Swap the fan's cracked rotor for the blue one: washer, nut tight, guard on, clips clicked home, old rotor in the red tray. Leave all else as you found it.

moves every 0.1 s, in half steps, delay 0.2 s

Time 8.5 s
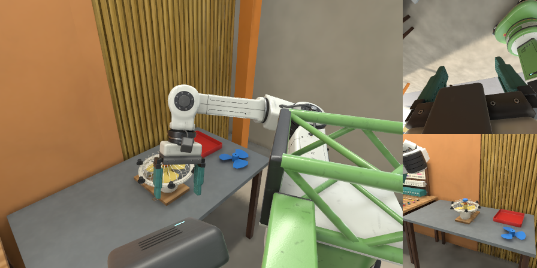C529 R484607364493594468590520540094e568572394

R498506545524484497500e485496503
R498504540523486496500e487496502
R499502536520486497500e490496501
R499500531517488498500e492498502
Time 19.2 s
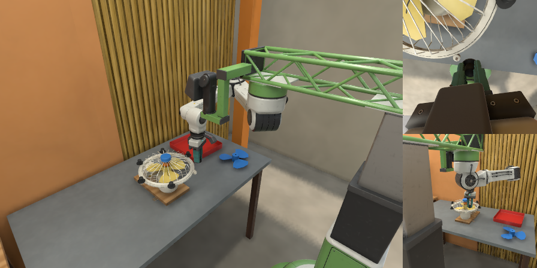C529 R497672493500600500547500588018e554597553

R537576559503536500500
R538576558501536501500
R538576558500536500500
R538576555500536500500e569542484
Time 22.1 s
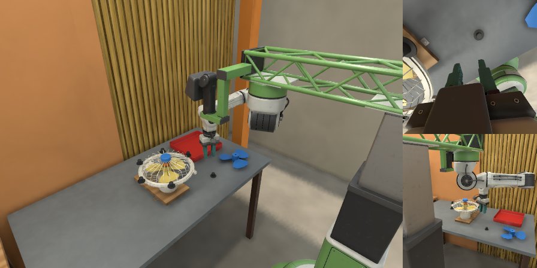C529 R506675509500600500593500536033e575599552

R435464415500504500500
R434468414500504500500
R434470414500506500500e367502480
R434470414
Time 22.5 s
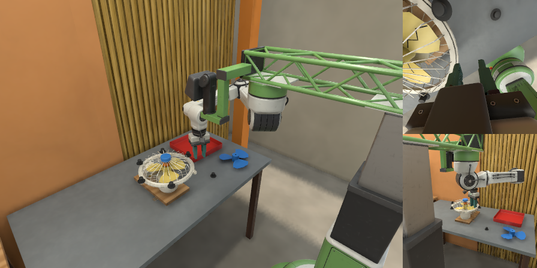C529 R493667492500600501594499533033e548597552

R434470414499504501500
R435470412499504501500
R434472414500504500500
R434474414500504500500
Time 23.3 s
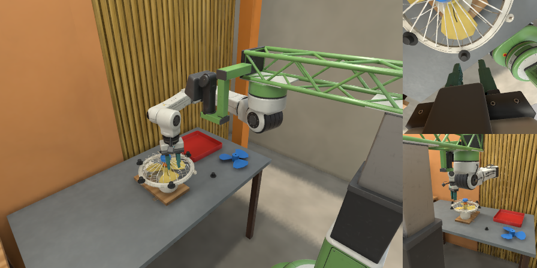C529 R466659457500600500596500527033e501595531

R497582497
R500568500
R503552500e503536497
R503528500e501524496
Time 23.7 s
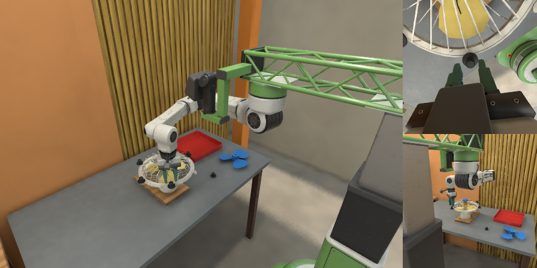C529 R464676455500600500596500526033e499605529

hold
hold
R500498500500500500467
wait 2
R500500500
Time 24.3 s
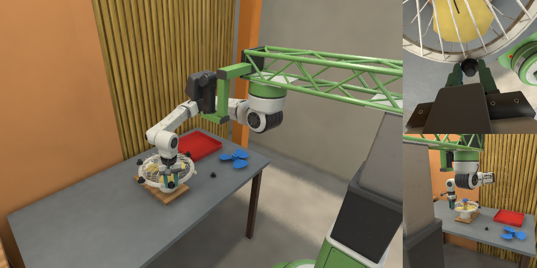C529 R464679455500600500596500526033e499608529

hold
hold
hold
hold
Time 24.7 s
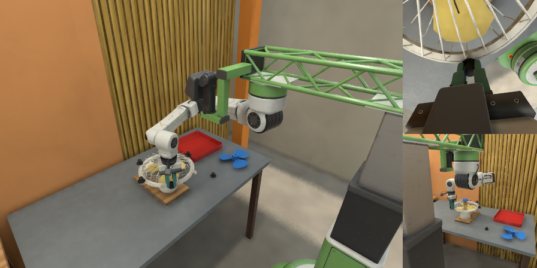C529 R464679455500600500596500527018e499608529

R500480500
R499460499
R497432492500508500500
R494438480500516500500
R489486458500522500500
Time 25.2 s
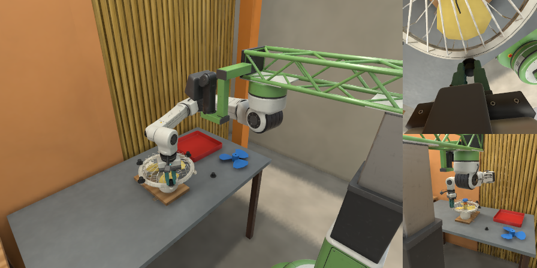C529 R464672454500600500597500524018e498604529

R484540439500528500500
R482574436500530500500
R486584443500530500500
R487588451500530500500
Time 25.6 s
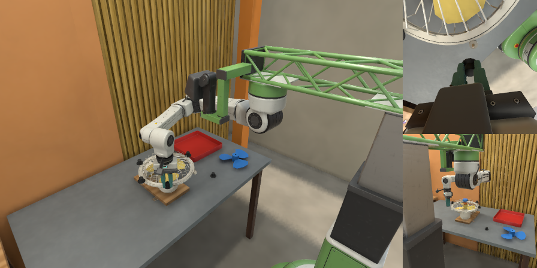C529 R461676443500600500600500505018e490607520

R489590455500530500500
R490594462499530501500e490568459
R492594469500530503500e497568463
R494586477500526503500
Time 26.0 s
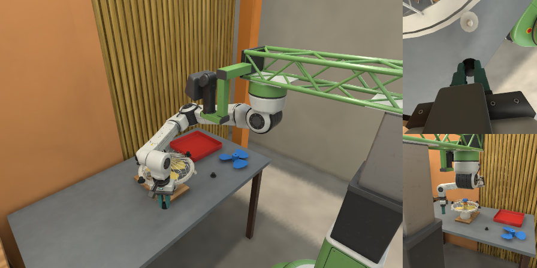C529 R458696434501600500599499483018e486620510

R496574487500522500500
R499560493500516500500
R500548497500512500500
R500536500
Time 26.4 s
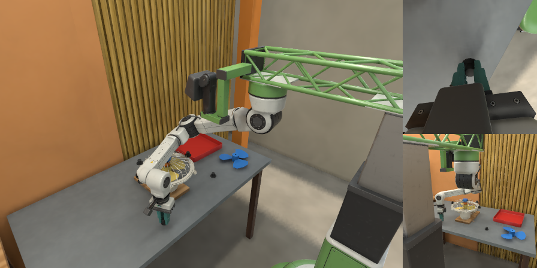C529 R457713430500600500594500467018e486631504

R500526500499502501515
R500512500
R500504500500500500500
hold
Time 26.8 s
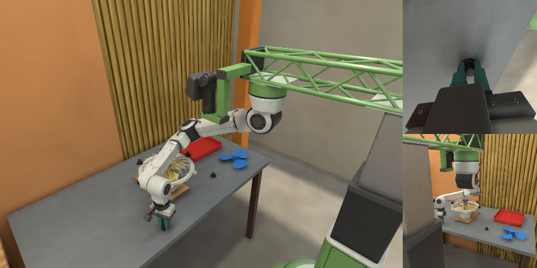C529 R457718430500600500593500464018e487634503

hold
hold
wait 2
R500470500
R499438501
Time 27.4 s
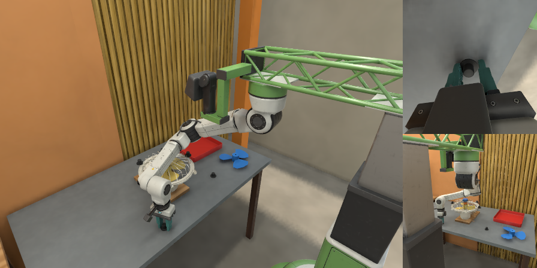C529 R457719430500600500593500464033e487634503

R486418517500506500500
R472416534500514500500
R462416547500518500500
R458418548500518500500e507460533
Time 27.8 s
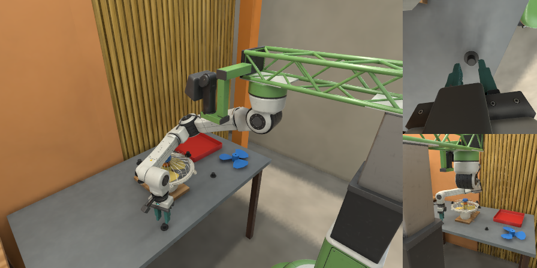C529 R454703434500600500591500460033e486626508

R456420550500518500500
R456420552501518499500
R456420552501518499500
R456422552500518500500
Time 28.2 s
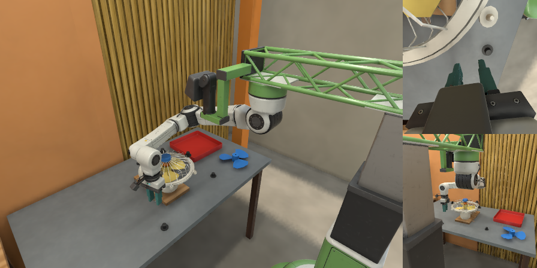C529 R445686444500600500585500448033e488616514

R456422552500518500500
R455422551500518500500
R455422551500518500500
R458434551500516500500
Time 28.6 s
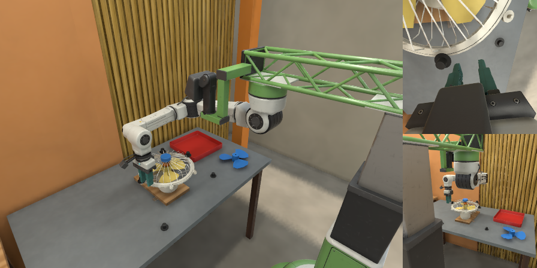C529 R436669456500600500577500437033e489607518

R467484538500512500500
R480538523
R492568508501502501500
R499570501
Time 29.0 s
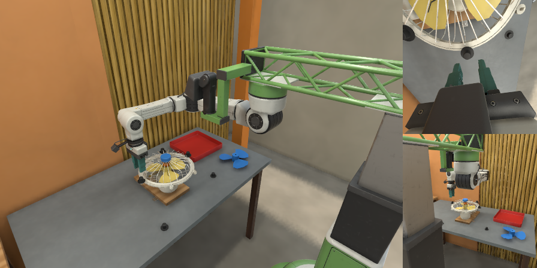C529 R428665464501600499572499430033e489604519

R500560500
R500546500
R500526500
hold
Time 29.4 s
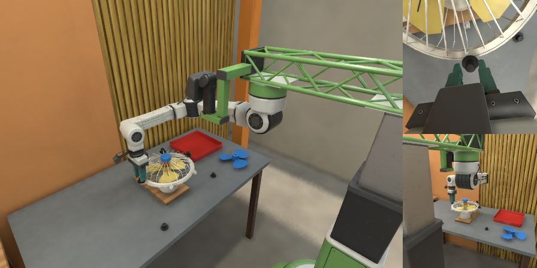C529 R428678464500600500571500430033e490610519

hold
R501498499500500500467
hold
hold
hold
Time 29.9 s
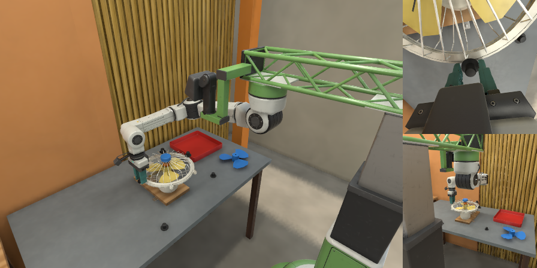C529 R428679464500600500571500430031e490611518

hold
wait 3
R500480500
R499460501500502500500e500486503
R489436503500508500500
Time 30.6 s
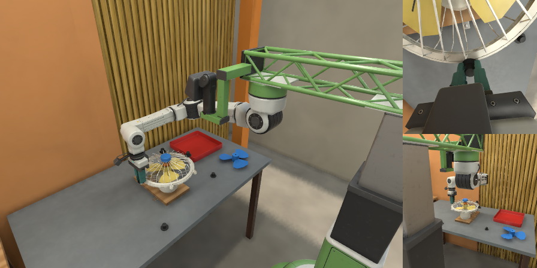C529 R428679464500600500571500430018e490611518

R473448504500516500500
R452494506500524500500
R438544508500528500500
R436576510500530500500
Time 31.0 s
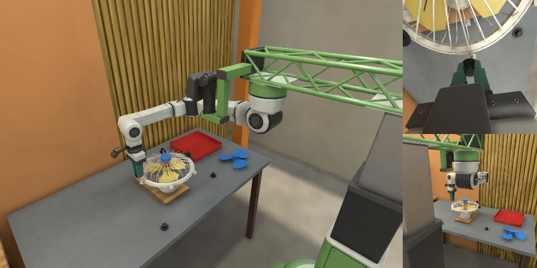C529 R424669465500600500565500424018e487607516

R439582510501530501500
R442586510501532501500
R445590507501532501500
R452592506501530501500
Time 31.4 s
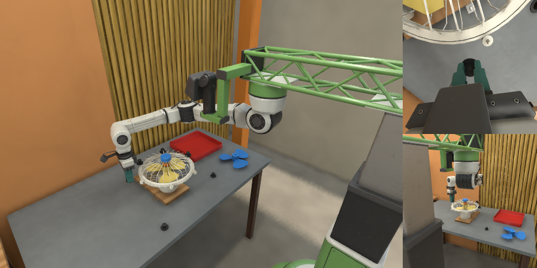C529 R411684467501600500547499412018e481615505

R458590506500530503500
R469584506500528503500
R479576504501522501500
R489562503501516501500
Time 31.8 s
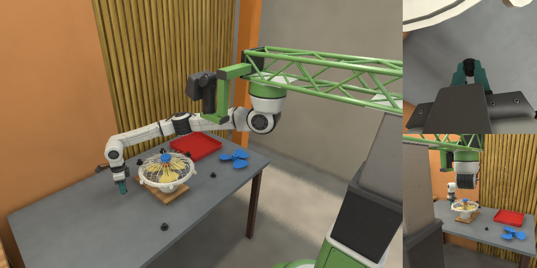C529 R401703468501600499526499403018e477624490

R496548501501510501500
R499536501
R500528500500502500514
R499514499
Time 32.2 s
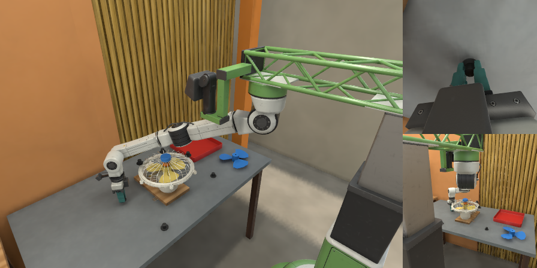C529 R399715468500600500516500401018e476629480

R500504500
R501500499
hold
hold
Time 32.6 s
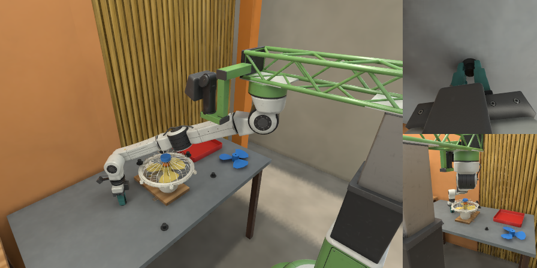C529 R399718468500600500515500401025e476630477

hold
hold
R500468500
R501436501
R506414514500508500500
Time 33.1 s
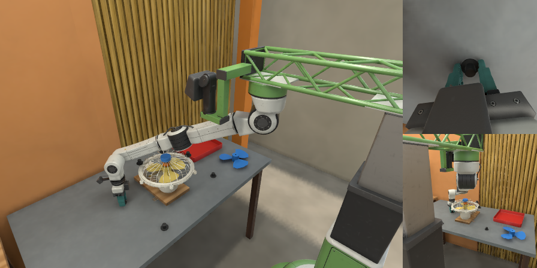C529 R399718468500600500515500401032e476629480

R517408525500516500500
R524406538500520500500
R531410548500520500500
R534414554499520499500
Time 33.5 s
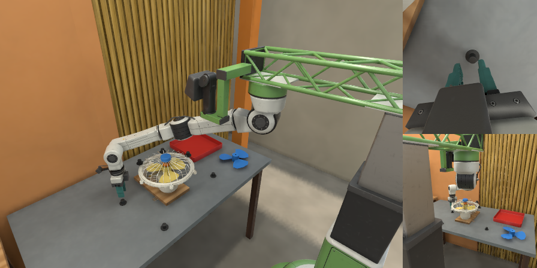C529 R401700472500600500508500400032e479620498

R535414558499520499500
R534416559499520499500
R535418558499520499500
R537420559500520500500e541468558
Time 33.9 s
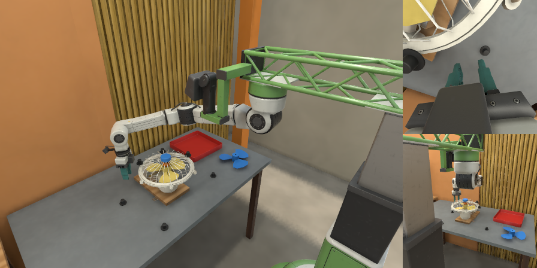C529 R408681483499600500493500400032e486611514

R537428559501520499500
R533460552500516497500
R523498540499512499500
R513540521
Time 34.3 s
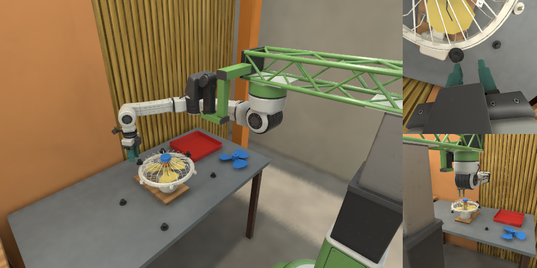C529 R416666496500600500479500402032e494605525

R504562507500502500500
R501562501
R501546499
R501524499
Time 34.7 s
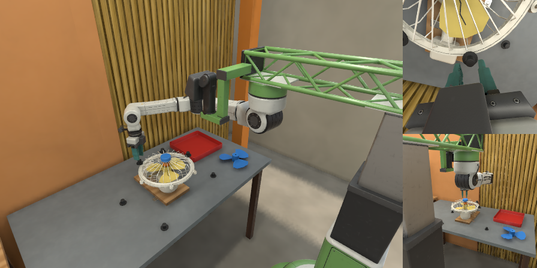C529 R418674500500600500475500403032e496611526

R500508500
hold
R500500500500500500467
hold
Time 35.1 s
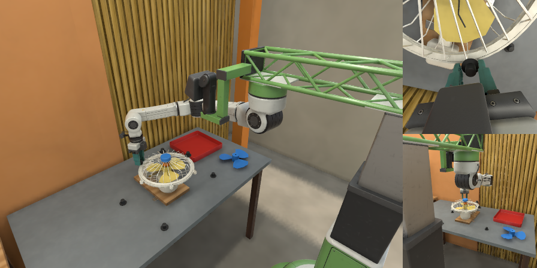C529 R418679500500600500475500403032e496612526

hold
hold
R500498500
hold
hold
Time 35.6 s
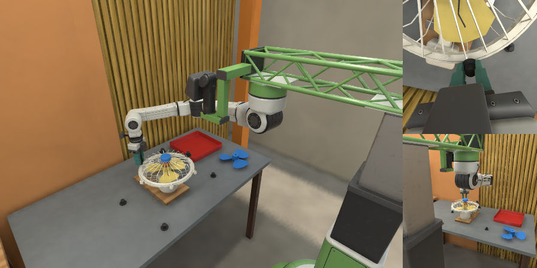C529 R418679500500600500475500403019e496612525

hold
R501476501
R501452504500504500500
R504422516500516500500
R510430533501530499500
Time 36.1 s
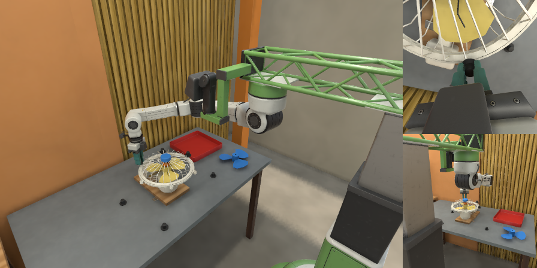C529 R418677500500600499475499403018e497610526

R516464558500536500500
R521502578500538500500
R524534583500538500500
R523548579500538500500
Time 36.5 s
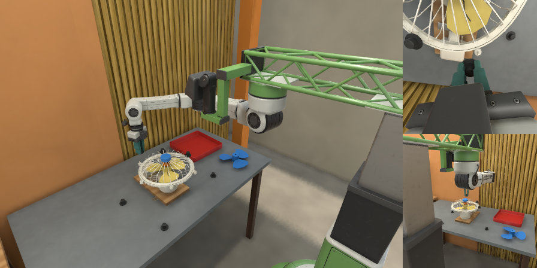C529 R421666509500600500454500411018e502606531

R523556576500538500500
R521558578500538500500
R521558575501538499500
R521558575501540501500
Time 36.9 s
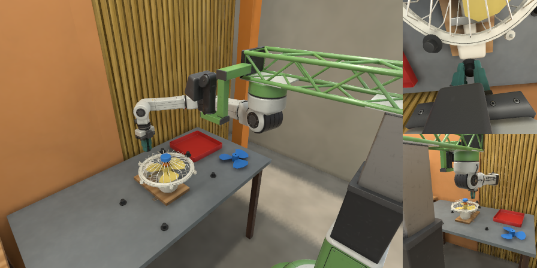C529 R425677526500600499431499427018e508611535

R521560572501540501500
R520564571500538500500
R517570565500538500500
R516574558500538500500
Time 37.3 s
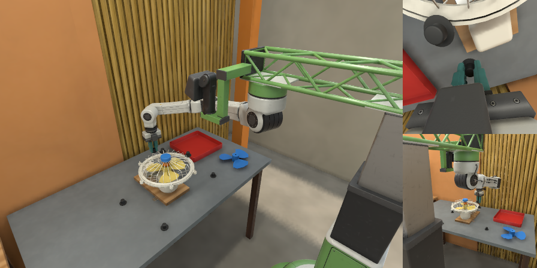C529 R430690542500600500413500450018e511618536

R513576547503536500500
R510578533503534500500
R506570517501524501500
R501556507500512500500
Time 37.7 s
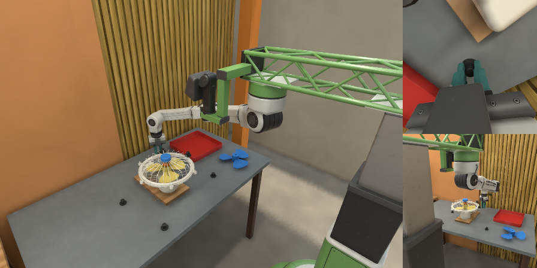C529 R433706554500600500403500476018e509626532

R499540501500504500500
R500530500501502501515
R500516500501500501500
hold
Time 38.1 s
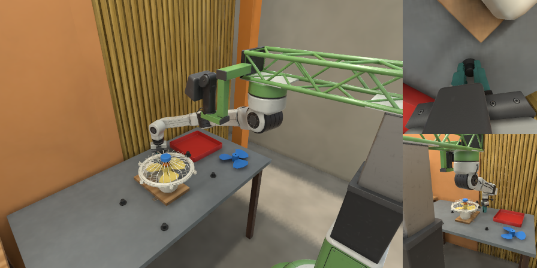C529 R433717555500600500401500485018e506631527

hold
hold
hold
hold
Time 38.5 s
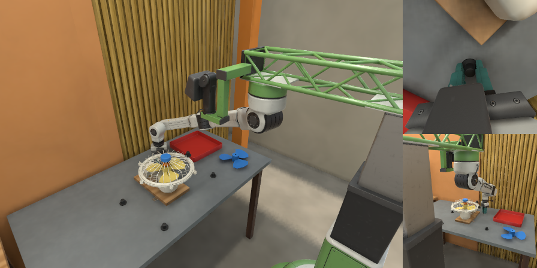C529 R433718555500600500401500484033e505631527

hold
R503470500
R503440497
R506416486500498500500
R511412466499496499500
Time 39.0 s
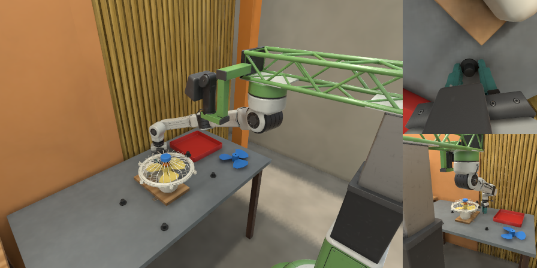C529 R433715555500600500401500484033e508628530

R517408458499494499500
R520408452500494500500e541466535
R520408449500494500500
R520410449499494499500
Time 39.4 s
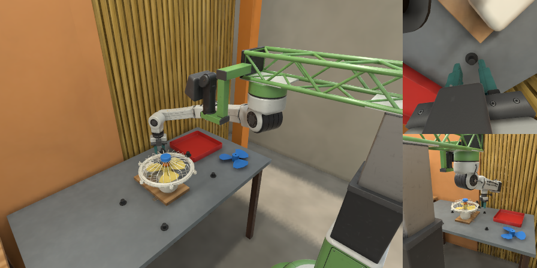C529 R436696548500600500402500481033e518620539

R518410451499494499500
R518410448
R520412446499496499500
R518420448499494499500
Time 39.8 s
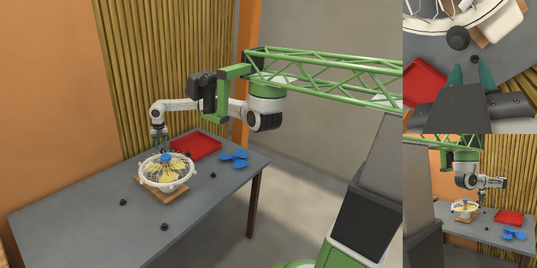C529 R440677538500600501403500477033e523611544

R514462458
R511510469497496500500
R507548484
R503562494500500500500
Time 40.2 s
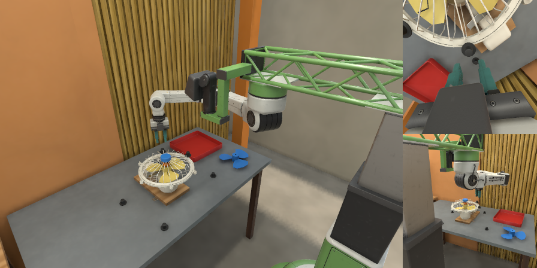C529 R444665528500600500403500474033e525607545

R500558497
R500544500
R500524500
R499508501
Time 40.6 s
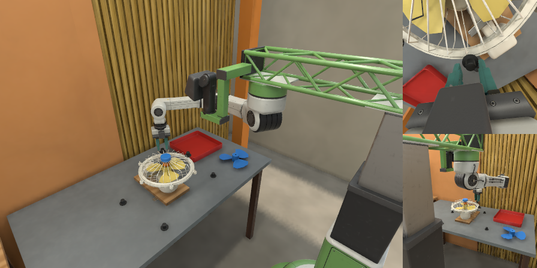C529 R444677526500600500404500474033e525613544

hold
R500500500500500500467
hold
hold
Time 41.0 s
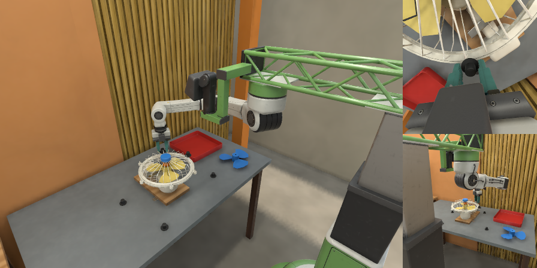C529 R444679527500600500404500474033e525614544

hold
hold
hold
hold
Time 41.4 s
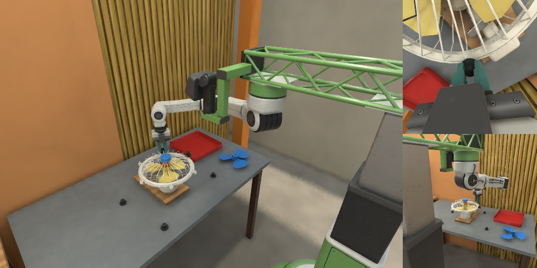C529 R444679527500600500404500474018e525614544

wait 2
R503480500
R501460501
R504440513500508500500
R507454527500516500500
R513500547500524500500
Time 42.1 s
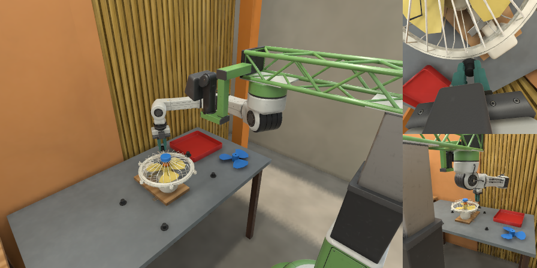C529 R444672528500600500403500476018e525610545

R514548559500528500500
R513578561500530500500
R513584558500530500500
R513584555500530500500
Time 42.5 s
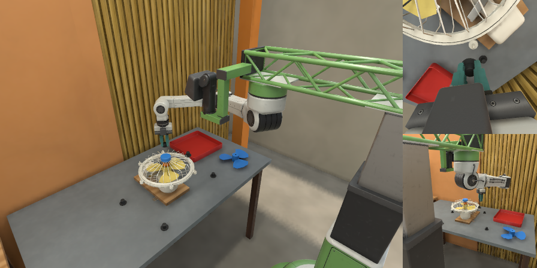C529 R447679539500600500400500495018e529614546

R513586555501530501500
R513586552501530501500
R513584549501530501500
R511578542500528500500
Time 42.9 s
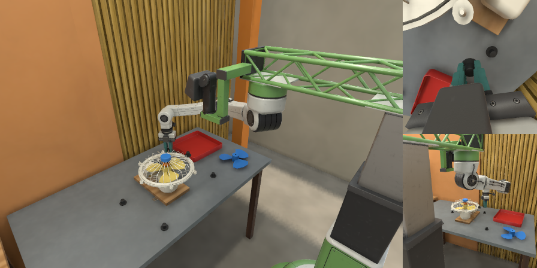C529 R450698551500600500402500517018e531623544

R508568534501524499500
R504556521503516500500
R501544510501510501500
R500534503
